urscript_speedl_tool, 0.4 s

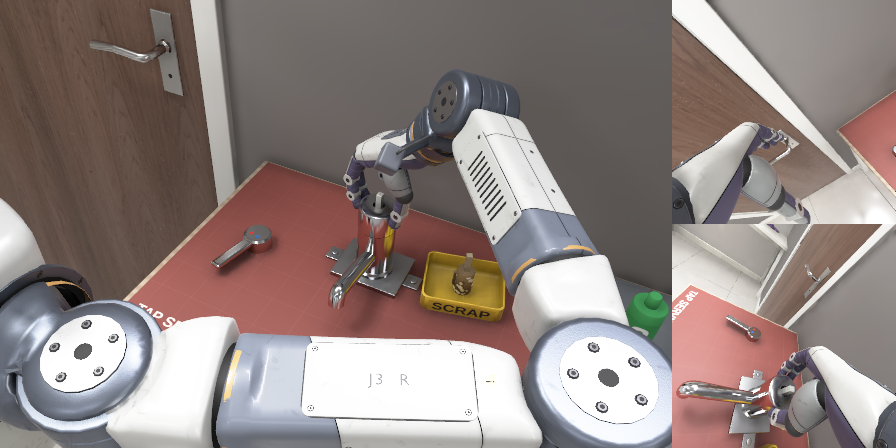R 69 518 610, 0 100 1, -67 0 74, 44, tips 14 17 124, 24 75 125, 6 76 125, -11 43 56, -22 42 51. L -309 270 758, 0 100 0, -45 0 -89, 96, tips 15 12 123, 21 -106 124, 4 -106 125, -13 -107 122, -28 -104 102. Camera 1487, 2 67 74, 100 -3 0

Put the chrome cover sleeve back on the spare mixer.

speedl(in_tool([-0.001, 0.000, 0.037, 0.00, 0.00, 0.00]), a=5) # right
rq_move(178) # right
set_thumb([0.000, 0.003, -0.003]) # right
set_index([-0.001, -0.003, 0.000]) # right
set_middle([-0.001, -0.003, 0.000]) # right
set_ring([0.000, 0.000, 0.000]) # right
set_little([0.000, 0.000, 0.000]) # right
speedl(in_tool([0.000, 0.000, 0.000, 0.00, 0.00, 0.00]), a=5) # left
rq_move(0) # left
set_thumb([0.000, 0.000, 0.000]) # left
set_index([0.000, 0.000, 0.000]) # left
set_middle([0.000, 0.000, 0.000]) # left
set_ring([0.000, 0.000, 0.000]) # left
set_little([0.000, 0.000, 0.000]) # left
